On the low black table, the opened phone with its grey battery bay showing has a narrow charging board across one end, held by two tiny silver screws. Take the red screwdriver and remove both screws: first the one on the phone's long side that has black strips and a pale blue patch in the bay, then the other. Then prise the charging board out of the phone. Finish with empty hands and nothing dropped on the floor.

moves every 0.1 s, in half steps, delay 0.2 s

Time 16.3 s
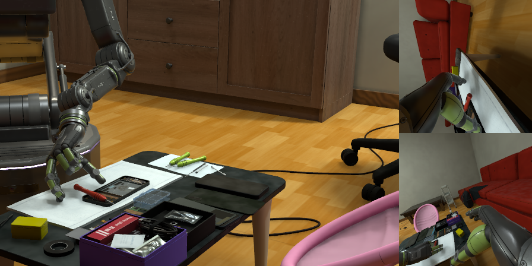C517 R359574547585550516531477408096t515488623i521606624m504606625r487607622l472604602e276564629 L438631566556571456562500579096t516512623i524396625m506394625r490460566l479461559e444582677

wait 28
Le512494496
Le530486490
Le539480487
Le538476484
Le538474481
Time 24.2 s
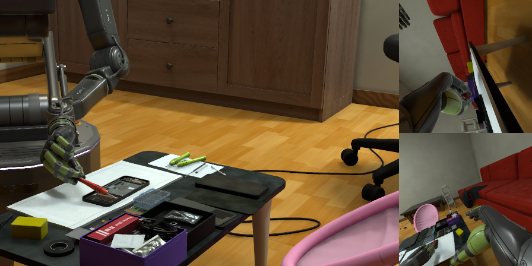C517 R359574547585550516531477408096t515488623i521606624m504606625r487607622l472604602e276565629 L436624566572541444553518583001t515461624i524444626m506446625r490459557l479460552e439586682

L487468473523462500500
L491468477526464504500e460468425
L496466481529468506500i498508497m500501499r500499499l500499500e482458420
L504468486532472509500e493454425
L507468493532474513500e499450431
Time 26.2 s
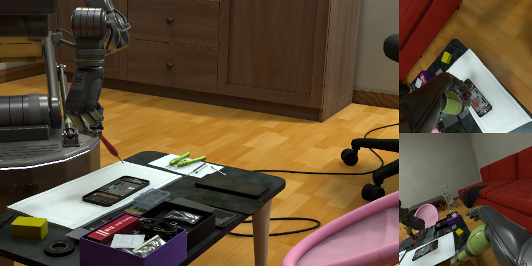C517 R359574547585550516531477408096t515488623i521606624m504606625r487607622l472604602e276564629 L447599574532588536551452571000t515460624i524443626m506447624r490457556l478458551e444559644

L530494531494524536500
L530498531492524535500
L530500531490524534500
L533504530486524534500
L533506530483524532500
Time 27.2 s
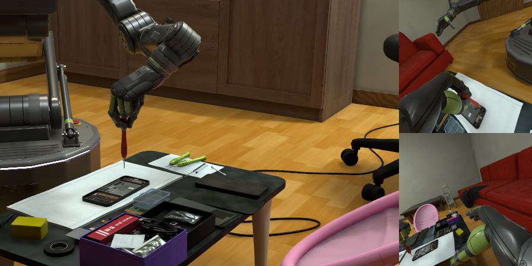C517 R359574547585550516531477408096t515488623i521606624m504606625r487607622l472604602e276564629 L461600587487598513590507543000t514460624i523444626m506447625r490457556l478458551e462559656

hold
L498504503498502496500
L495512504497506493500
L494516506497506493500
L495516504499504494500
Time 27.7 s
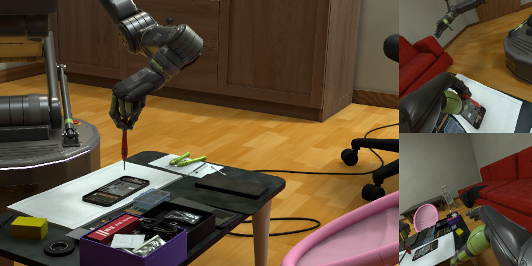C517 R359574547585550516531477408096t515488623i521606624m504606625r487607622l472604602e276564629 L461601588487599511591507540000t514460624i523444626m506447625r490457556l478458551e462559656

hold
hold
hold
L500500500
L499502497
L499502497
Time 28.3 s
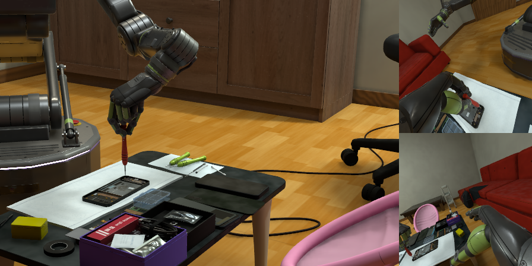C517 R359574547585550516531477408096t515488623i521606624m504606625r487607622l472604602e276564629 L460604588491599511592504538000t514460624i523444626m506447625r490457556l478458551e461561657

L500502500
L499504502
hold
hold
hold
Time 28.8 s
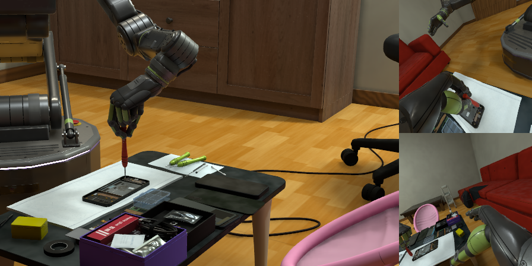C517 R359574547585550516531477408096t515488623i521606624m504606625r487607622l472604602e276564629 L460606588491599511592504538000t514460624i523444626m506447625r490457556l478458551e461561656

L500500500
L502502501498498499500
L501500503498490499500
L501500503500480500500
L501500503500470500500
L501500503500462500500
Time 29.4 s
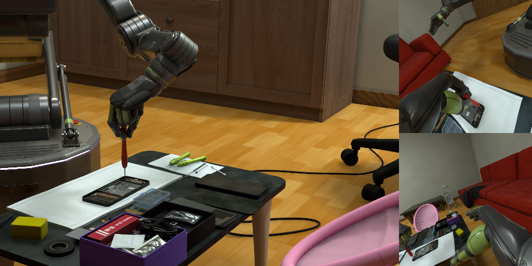C517 R359574547585550516531477408096t515488623i521606624m504606625r487607622l472604602e276564629 L460606588491599510591504541000t514460624i523444626m506447625r490457556l478458551e461562658

L501500503500458500500
L501500503500460500500
L501500503500468500500
L499500502500478500500
L499500502500488500500
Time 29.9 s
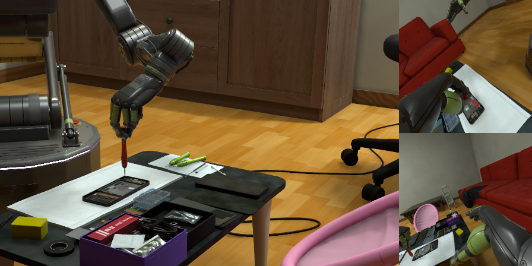C517 R359574547585550516531477408096t515488623i521606624m504606625r487607622l472604602e276564629 L460606588488599507573504568000t514460624i523444626m506447625r490457556l478458551e459570667

hold
hold
L502500501499490502500
L503500502499478502500
L502500504499466502500t504490496i498509496m501501499
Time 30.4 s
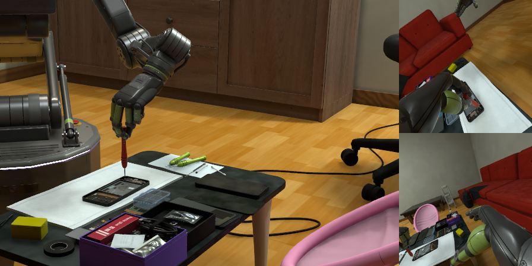C517 R359574547585550516531477408096t515488623i521606624m504606625r487607622l472604602e276564629 L460606588487599506565504576000t514460624i523444626m506447625r490457556l478458551e459572670

L501500503500458500500
L500500504500454500500
L498500503500454500500
L498500503500454500500e465528525
L498500503500456500500
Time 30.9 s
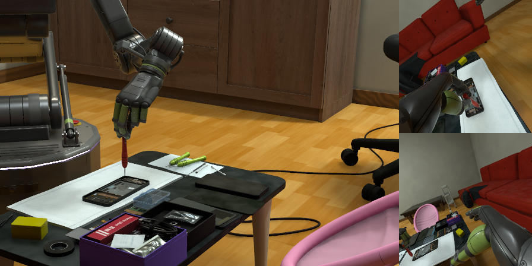C517 R359574547585550516531477408096t515488623i521606624m504606625r487607622l472604602e276564629 L461606589485599501537505593000t515461624i523444625m506447624r490457556l478458551e455578677

L501500503500466500500t502490497m499500500
L499500502500478500500
L499500502500488500500
hold
Lt502492497i499508497m501500500
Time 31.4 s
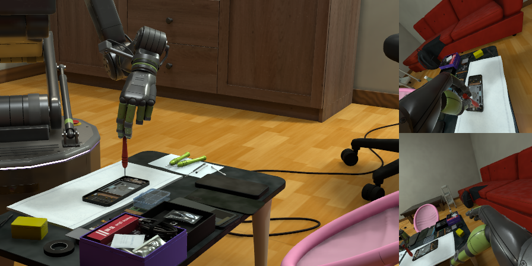C517 R359574547585550516531477408096t515488623i521606624m504606625r487607622l472604602e276565629 L460606589485599495503505600000t515460624i523444625m506447624r490457556l478458551e447583682

Lt502494499i499507498m501499501
L500500500500498500500
L503500499502490501500t502494498
L503500499502478501500t502493498
L502500501502466501500t502492497i498508497m500501499
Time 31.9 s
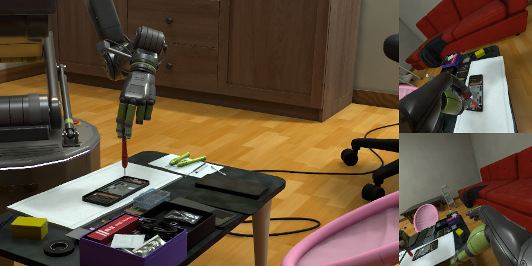C517 R359574547585550516531477408096t515488623i521606624m504606625r487607622l472604602e276565629 L460606589486599495500505600001t515461624i524444626m506446625r490457556l478458551e446583683

L499500502500458500500t503491497m500502499e480510513
L498500503500456500500i498508497e487508518
L498498503500456500500e491506514
L497500501500454500500e496502510
L497500501500454500500e491502504
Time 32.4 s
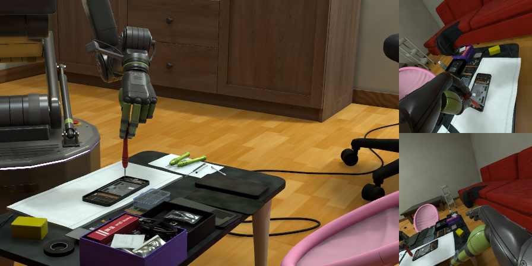C517 R359573547585550516531477408096t515488623i521606624m504606625r487607622l472604602e276565629 L461606589487599491469504595000t514460624i524444625m506445625r490457556l478458551e442585685

L497500501500454500500e489502498
L497500501500456500500e497500493
L499500502500466500500e504498493
L500500500500476500500
Lt504494498i498506497m500501499
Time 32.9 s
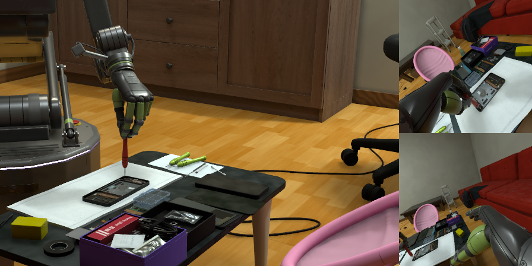C517 R359574547585550516531477408096t515488623i521606624m504606625r487607622l472604602e276564629 L460606590492599487432504573000t514460624i524444625m506445625r490457556l478458551e440586685

L500500500500496500500
Li498506498m500501500
Lt503494498
L499500502500498500500e506498502
L498500503498490499500e509498501
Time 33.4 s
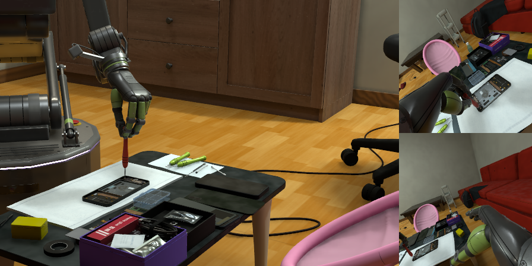C517 R359574547585550516531477408096t515488623i521606624m504606625r487607622l472604602e276564629 L460606589494599486424505565001t515460624i524444625m506446624r490457556l478458551e439586684

L496500502497480498500e508498498
L496500502498468499500e507496488
L497500501500458500500t503492498i498508497e497494475
L497500501500454500500t503493498i498507497e495492466
L496500500500456500500t503492498i498508497e502488463
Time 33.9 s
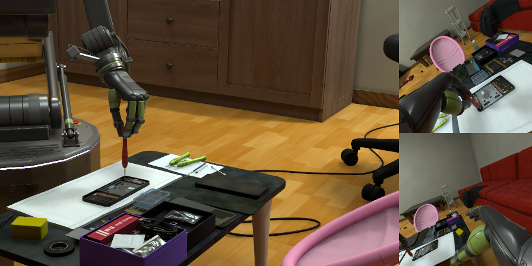C517 R359574547585550516531477408096t515488623i521606624m504606625r487607622l472604602e276565629 L460606590497599484415506553001t515461624i524444626m506446625r490457556l478458551e441585684

L498498499500456500500t503491497m500501499e498486461
L498498499500454500500t503490497i498509497
L496500500500454500500
L496500500500458500500t503492497i498509497m500501500
L498498499502466501500t502493498i498508497m500501500
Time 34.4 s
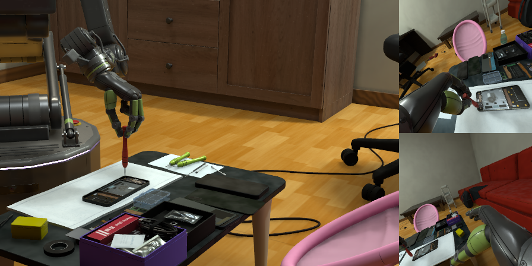C517 R359573547585550516531477408096t515488623i521606624m504606625r487607622l472604602e276564629 L459606590504599484401506511001t515460624i524444626m506446625r490457556l478458551e438583674

L500500500502476501500t502494498i499507497
L500500500500488500500
hold
hold
L503500499501490503500e502496489
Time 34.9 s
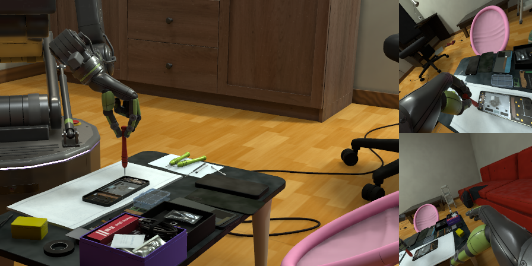C517 R359574547585550516531477408096t515488623i521606624m504606625r487607622l472604602e276564629 L459606590508599486402506484001t515461624i524444625m506446625r490457556l478458551e432581666

L504500500500478504500
L503500499499466502500
L501500498500458500500
L498500499500454500500
L500498500500454500500
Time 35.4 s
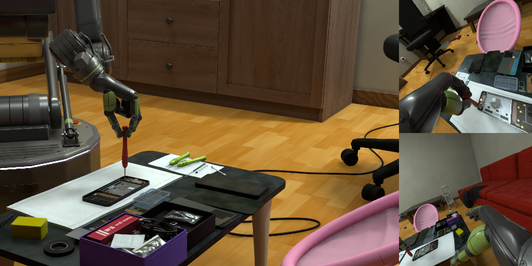C517 R359574547585550516531477408096t515488623i521606624m504606625r487607622l472604602e276565629 L459606590509599487405504469001t514461624i524445625m506446625r490457556l478458551e430579662

L501498498500454500500t501492497i499503499m500503498r500500501e462468455
L501498498500454500500e453464454
L499498497500456500500e459460453
L501498498498458499500e471458456
L498498499498466499500
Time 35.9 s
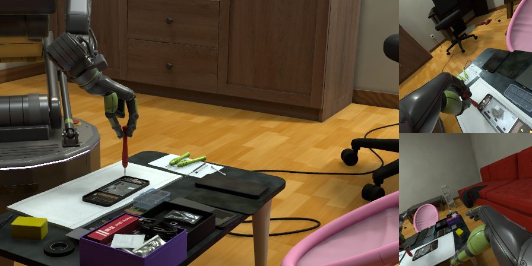C517 R359574547585550516531477408096t515488623i521606624m504606625r487607622l472604602e276564629 L459606589513599492428504431000t514460624i525444625m506445625r490457556l478458551e421571650

L498500499500476500500e493472474
L500500500500488500500
Lt502492498i498505499r499499499
hold
hold
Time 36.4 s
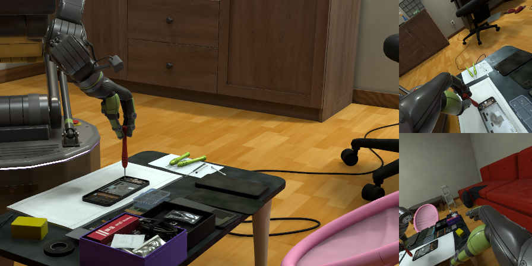C517 R359574547585550516531477408096t515488623i521606624m504606625r487607622l472604602e276565629 L459607589515599496449504414000t514460624i525444625m506445624r490457557l478458551e416563641

L502494501t502491497i498506498m500504499
L503488502500504500500
L502486504498520499500
L498488506498542499500e499544542
L500492504498566499500e528564568
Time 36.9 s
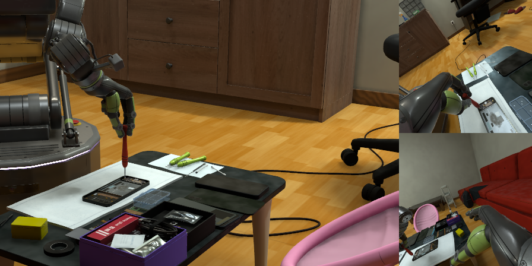C517 R359574547585550516531477408096t515488623i521606624m504606625r487607622l472604602e276565629 L459605589515599496448504415000t514460624i524444626m506446625r489457556l478458551e416563642

L502496504500584500500e564568583
L501500506502592501500t501490496i499507497e581558589
L502500504500592500500e578542587
L503498502500592500500
L503498502499592502500
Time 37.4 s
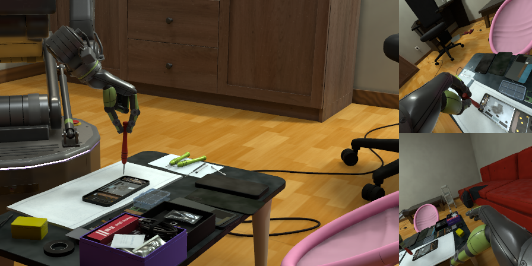C517 R359574547585550516531477408096t515488623i521606624m504606625r487607622l472604602e276565629 L459604590510599487407505463000t514460624i524444626m506446625r489457556l478458551e427578660

L506498502499592502500e576510578
L508498503499590502500
L509498501499590502500
L510496499499592502500
L511496497499590502500
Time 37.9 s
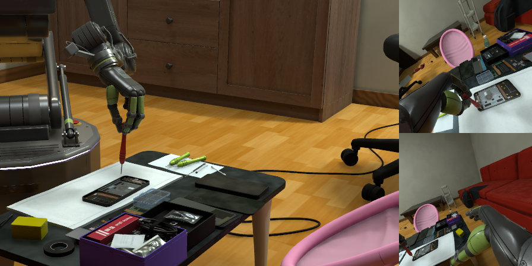C517 R359574547585550516531477408096t515488623i521606624m504606625r487607622l472604602e276565629 L459604590497599484412504547000t514460624i524444625m506446625r489457556l478458551e447583682

L509498496498590503500
L510496495500592504500
L510494495501590503500
L510494492498588503500
L508496491498588503500
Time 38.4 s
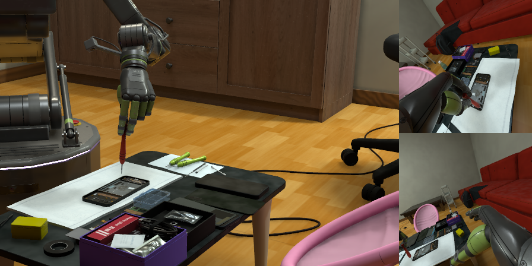C517 R359573547585550516531477408096t515488623i521606624m504606625r487607622l472604602e276564629 L460604590486599494481503598000t514460624i524444625m506446625r489457556l478458551e469571691

L506494490498590503500
L502494489498590503500
L500498493499590502500
L499500494499588502500
L499498494497572501500
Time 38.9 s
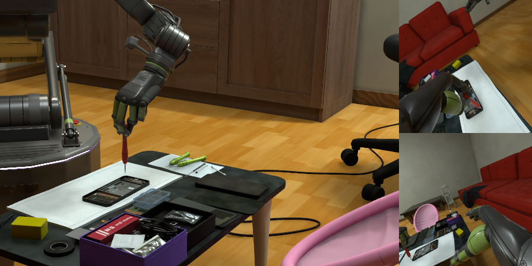C517 R359574547585550516531477408096t515488623i521606624m504606625r487607622l472604602e276564629 L461604589485599508561503579000t514460624i524444625m506446625r489457556l478458551e475560676

L498498496498550499500
L498498499500524500500
L500498500500508500500
hold
hold
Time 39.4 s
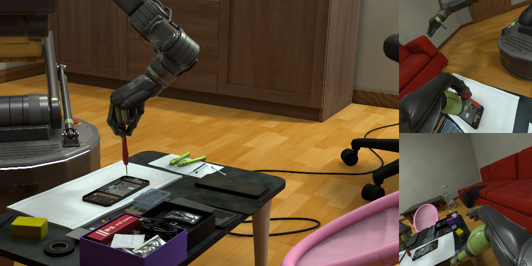C517 R359574547585550516531477408096t515488623i521606624m504606625r487607622l472604602e276564629 L460605588490599514594505534000t514460624i524444625m506446625r489457556l478458551e469552656

L499498502497498501500
L501500503493500503500
L501500503490500505500
L499498502490500505500
L501502503
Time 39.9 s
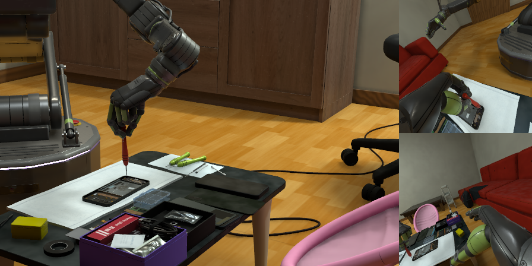C517 R359574547585550516531477408096t515488623i521606624m504606625r487607622l472604602e276564629 L460605588489599512594506533000t514460624i524444625m506446625r489457556l478458551e469553657

L500502500
L500502500
L499502502
hold
L500500500
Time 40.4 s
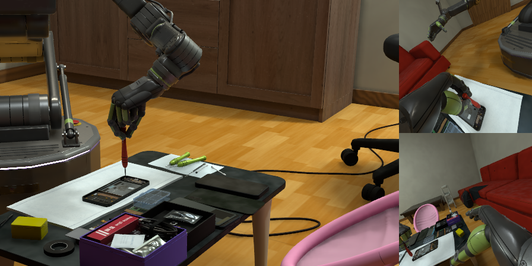C517 R359574547585550516531477408096t515488623i521606624m504606625r487607622l472604602e276564629 L460606588487599507594510532000t514460624i524444625m506446625r489457556l478458551e470554659

hold
hold
hold
L499496502
L499494502
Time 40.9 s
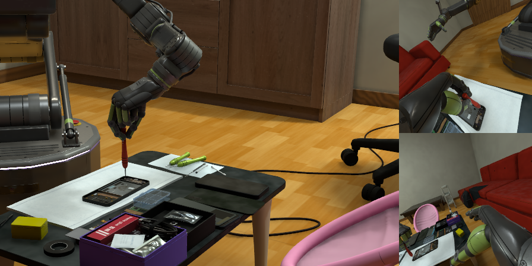C517 R359574547585550516531477408096t515488623i521606624m504606625r487607622l472604602e276564629 L460606588487599507594510532000t514460624i524444625m506446625r489457556l478458551e470554659

L499494502
L497496501
L498500499
L500502500
hold
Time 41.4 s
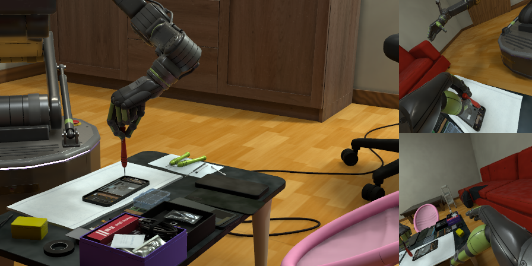C517 R359574547585550516531477408096t515488623i521606624m504606625r487607622l472604602e276564629 L460606588487599508594510532000t514460624i524444625m506446625r489457556l478458551e470554659

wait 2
L500496500
L500494500t502491497m500504498
hold
L499496497
hold
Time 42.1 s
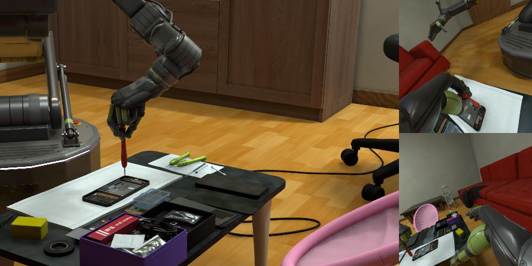C517 R359574547585550516531477408096t515488623i521606624m504606625r487607622l472604602e276564629 L460606588487599508594510532000t514460624i524444625m506446625r489457556l478458551e470554659

hold
hold
L501498503
hold
L501498503
hold
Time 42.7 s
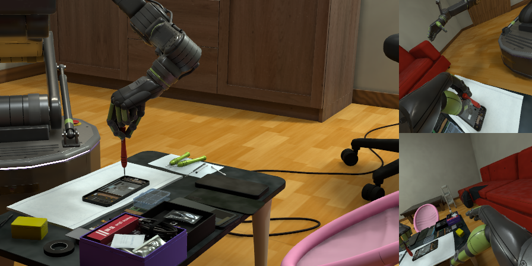C517 R359574547585550516531477408096t515488623i521606624m504606625r487607622l472604602e276564629 L460606588487599507594510532000t514460624i524444625m506446625r489457556l478458551e470554658

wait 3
L499500502
L499502502
L502502501
hold
hold
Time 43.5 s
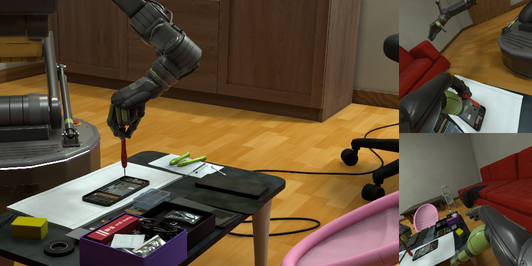C517 R359574547585550516531477408096t515488623i521606624m504606625r487607622l472604602e276564629 L460606588487599507594510532000t514460624i524444625m506446625r489457556l478458551e470554659

L499500502
L499500502500498500500
L499500502500488500500
L499500502501474498500
L500502504502460497500
L501502506501450498500
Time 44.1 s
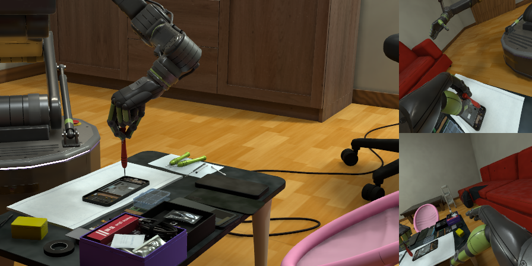C517 R359574547585550516531477408096t515488623i521606624m504606625r487607622l472604602e276564629 L460606588487599507592510539000t514460624i524444625m506446625r489457556l478458551e470555660

L501502506498446499500
L502502504498446499500
L501502506500444500500
L501502506500444500500
L501502506500446500500
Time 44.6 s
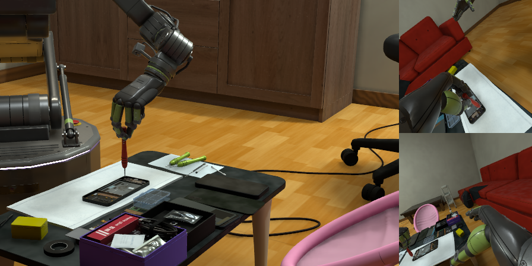C517 R359574547585550516531477408096t515488623i521606624m504606625r487607622l472604602e276564629 L460606588487599501564508576000t514460624i524445625m506446625r489457556l478458551e474562676

L498502506500446500500
L498502506500446500500
L500502504500444500500
L498502503500446500500
L495502504500446500500
